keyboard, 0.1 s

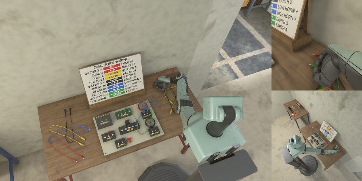R 237 1576 1079, -33 91 -24, -60 0 80, 0, tips 23 42 128, 25 65 130, 8 53 85, -14 49 76. Base. Camera 1574, 2 83 56, 100 -3 0

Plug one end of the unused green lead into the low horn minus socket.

> r3 middle 0 0 -1
